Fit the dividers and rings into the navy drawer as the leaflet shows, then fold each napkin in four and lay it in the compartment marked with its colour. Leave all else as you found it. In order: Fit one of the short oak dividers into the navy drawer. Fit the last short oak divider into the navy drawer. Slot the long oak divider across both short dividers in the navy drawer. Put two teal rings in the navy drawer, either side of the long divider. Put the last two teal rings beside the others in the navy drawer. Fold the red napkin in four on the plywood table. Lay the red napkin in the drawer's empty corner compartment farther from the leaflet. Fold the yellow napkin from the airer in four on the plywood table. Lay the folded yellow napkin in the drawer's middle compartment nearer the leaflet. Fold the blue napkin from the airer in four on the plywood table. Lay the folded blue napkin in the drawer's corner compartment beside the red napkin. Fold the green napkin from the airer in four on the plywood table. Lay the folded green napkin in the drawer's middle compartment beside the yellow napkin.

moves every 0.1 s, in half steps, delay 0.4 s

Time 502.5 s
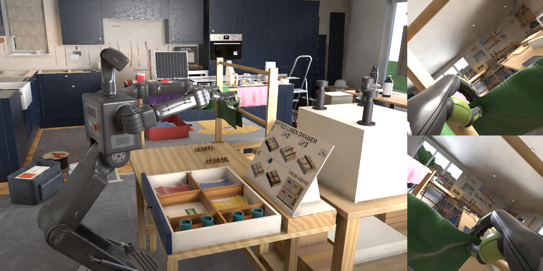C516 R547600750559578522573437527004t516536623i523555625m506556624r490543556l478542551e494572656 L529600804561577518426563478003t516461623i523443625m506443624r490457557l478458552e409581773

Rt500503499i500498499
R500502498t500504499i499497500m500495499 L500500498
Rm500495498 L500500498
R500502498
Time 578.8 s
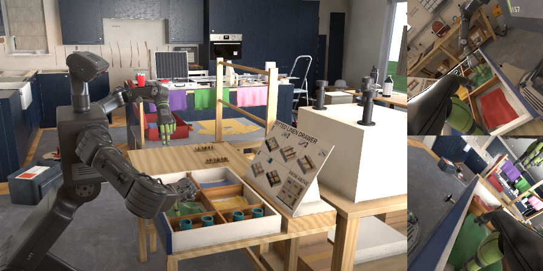C516 R472667567499596526469475592093t515493625i524601625m506601626r490541566l479539560e463603465 L456614634500600499469501595096t515512623i524394624m507394626r490460566l479461559e392580703

R488502500
hold
Rt499500500
hold
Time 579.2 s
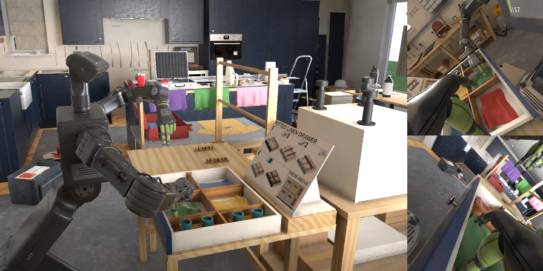C516 R470667566499596526469475592094t515492624i524601625m506601626r490541566l479539560e463602465 L456614634500600499469501595096t515512623i524394624m507394626r490460566l479461559e392580703

hold
R498494500t500496499i500504499m500505500
R500482500
R502472500i500503499
R506464501
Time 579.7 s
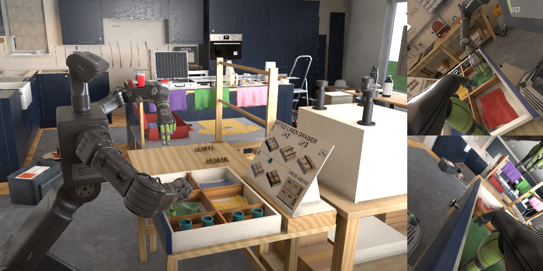C516 R469667566499596526469474592094t515492624i524601625m506601626r490541566l479539560e463602464 L456614634500600499469501595096t515512623i524394624m507394626r490460566l479461559e392580703

R516456502
R527448504
R537440505498500500500
R543434504496500501500
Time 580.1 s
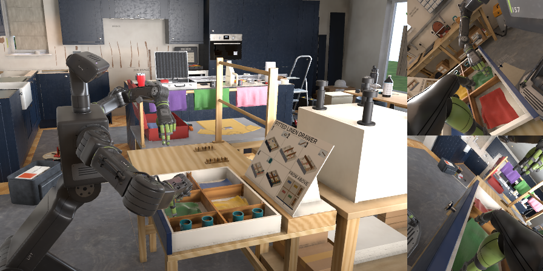C516 R470662566499596526469475592096t515488623i524605624m506606626r490541566l479539560e462600464 L456614634500600499469501595096t515512623i524394624m507394626r490460566l479461559e392580703

R549428501490500501500
R550428499484500500500
R548430499480500499500e534472525
R544436498482500499500
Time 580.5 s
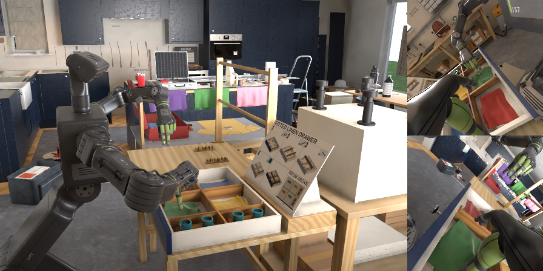C516 R477649567499597525469476592096t515488623i524606624m506606626r490541566l479539560e464598464 L456614634500600499469501595096t515512623i524394624m507394626r490460566l479461559e392580703

R538444499484500500500
R530454498486500500500
R524466499490500499500
R518474499492500499500
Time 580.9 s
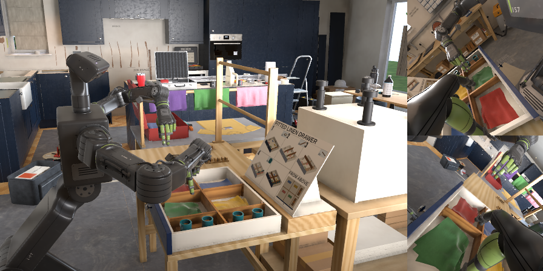C516 R489632566499599511469489594096t515488623i524606624m506606626r490541566l479539560e470593470 L456614634500600499469501595096t515512623i524394624m507394626r490460566l479461559e392580703

R514482500494500499500
R510486499496500499500
R504492499
R500498500498500500500
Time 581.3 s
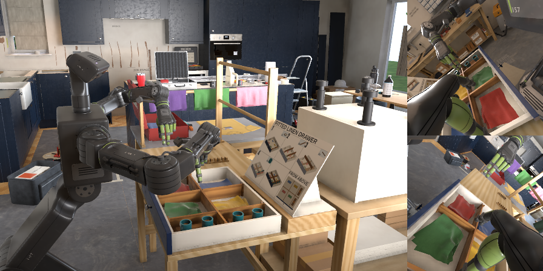C516 R494626566499600504469496595096t515488623i524606624m506606626r490541566l479539560e475590475 L456614634500600499469501595096t515512623i524394624m507394626r490460566l479461559e392580703

hold
hold
hold
hold
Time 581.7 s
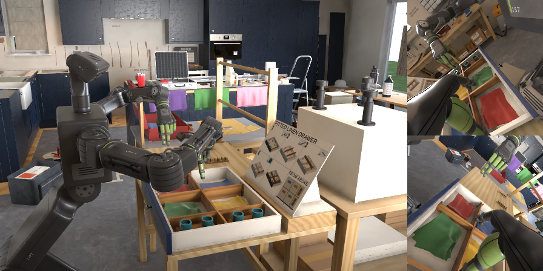C516 R495623566500600502469498595096t515488623i524606624m506606626r490541566l479539560e476589476 L456614634500600499469501595096t515512623i524394624m507394626r490460566l479461559e392580703

hold
hold
hold
hold
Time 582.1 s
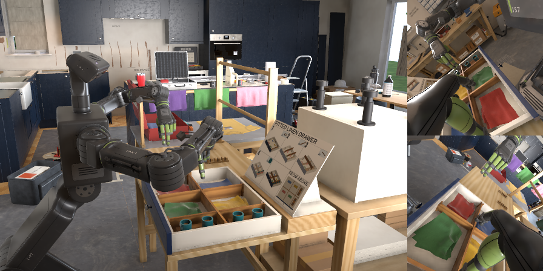C516 R495624566500600502469498595096t515488623i524606624m506606626r490541566l479539560e476589476 L456614634500600499469501595096t515512623i524394624m507394626r490460566l479461559e392580703

hold
hold
hold
hold
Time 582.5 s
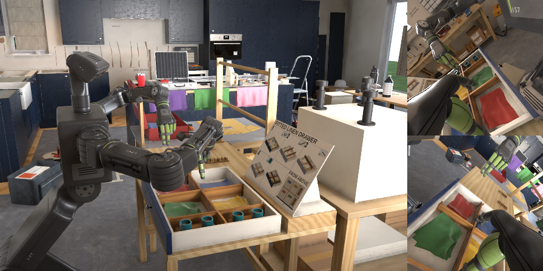C516 R495624566500600502469498595096t515488623i524606624m506606626r490541566l479539560e476589476 L456614634500600499469501595096t515512623i524394624m507394626r490460566l479461559e392580703

done
